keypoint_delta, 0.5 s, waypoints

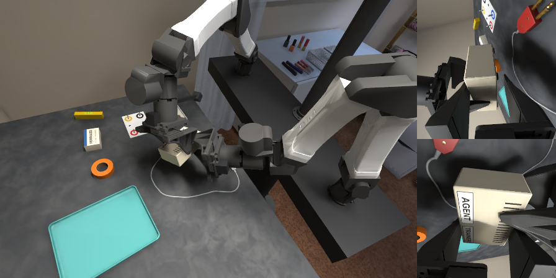R -21 486 371, 7 88 -47, 77 -35 -54, 70. L 22 487 388, -92 32 21, 28 94 -20, 54. Camera 601, 10 76 64, 99 -13 0

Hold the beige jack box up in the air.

R501500500507497494492504505 L498497501493480504505514496
